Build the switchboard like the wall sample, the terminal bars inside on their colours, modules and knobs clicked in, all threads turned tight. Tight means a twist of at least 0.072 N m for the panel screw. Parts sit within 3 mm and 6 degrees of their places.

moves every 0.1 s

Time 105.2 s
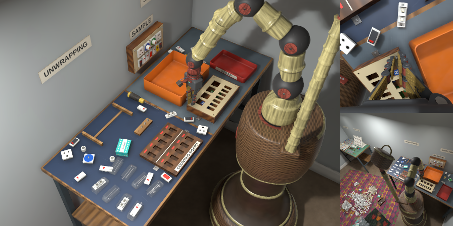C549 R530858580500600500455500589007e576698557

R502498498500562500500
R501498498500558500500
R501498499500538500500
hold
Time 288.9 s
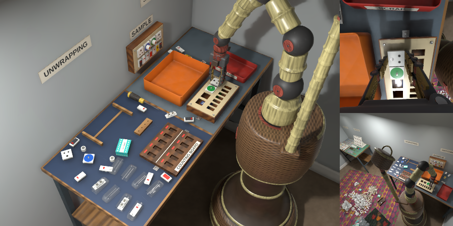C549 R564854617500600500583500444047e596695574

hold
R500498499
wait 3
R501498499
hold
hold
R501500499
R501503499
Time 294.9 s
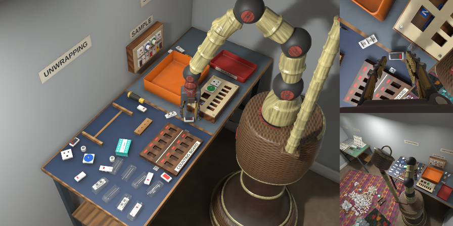C549 R526859558500600500600500504056e573698546

R500517501500501500500
R502509501
hold
hold
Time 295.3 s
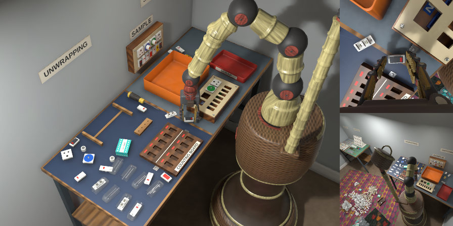C549 R525864558500600500600500503056e570701547

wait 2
R501499500500500500460
R501499500500500500460
R501499500500500500460
hold
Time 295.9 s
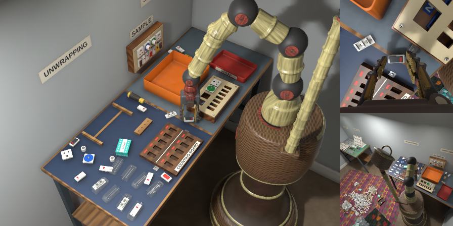C549 R525864558500600500600500503056e570701547

hold
R501498501500500501460
R501498501500500501490
R501498501500500500490
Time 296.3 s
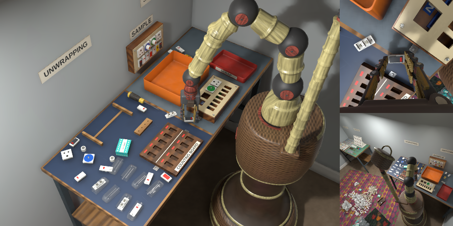C549 R525864558500600500600500503047e570701547

R501499500500500500490
R501499500
R502490500
R501474501499501500500
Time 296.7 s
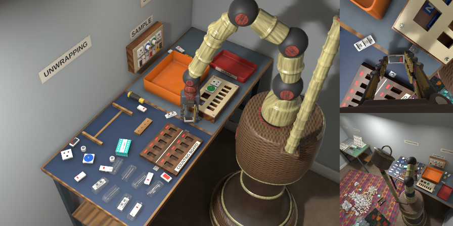C549 R525863558500600500600500503047e571700546

R501462501499507500500
R501461501500518500500
R502465501500527499500
R502469502500532499500
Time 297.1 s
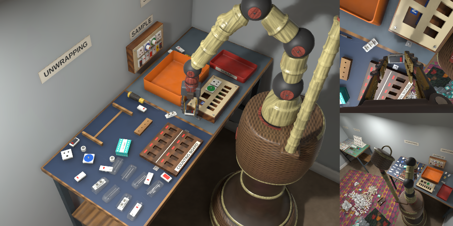C549 R526849558500600500598500482047e581692544

R505472505500533500500
R509475509500533500500
R515479513499533500500
R518484516499533500500
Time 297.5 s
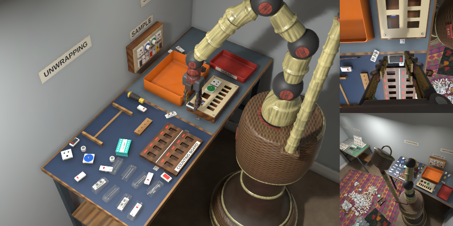C549 R529839561500600500580500440047e590687543

R519490519500533500500
R520495520500532499500
R521498520500532499500
R521499520501533499500
